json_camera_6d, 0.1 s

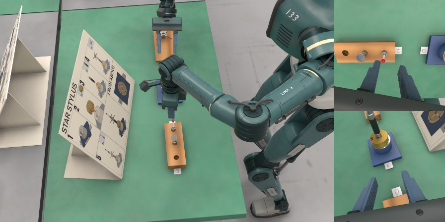R 0 -229 1696, -1 99 11, -100 -2 4, 46. L 18 -4 1480, 2 59 81, 16 -80 58, 34. Base. Camera 1310, -2 -59 -80
{"right": {"position": [0.000, -0.229, 1.696], "rotation": [-0.046, 0.110, -0.993, -0.999, -0.017, 0.045], "gripper": 0.046}, "left": {"position": [0.018, -0.004, 1.480], "rotation": [-0.988, -0.112, 0.110, 0.155, -0.799, 0.582], "gripper": 0.034}, "base": [0.000, 0.000, 0.000]}

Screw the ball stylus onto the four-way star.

{"right": {"position": [-0.004, -0.248, 1.713], "rotation": [-0.025, 0.264, -0.964, -1.000, 0.003, 0.027], "gripper": 0.046}, "left": {"position": [0.020, 0.009, 1.477], "rotation": [-0.984, 0.155, -0.086, -0.176, -0.792, 0.585], "gripper": 0.034}, "base": [0.000, 0.000, 0.000]}
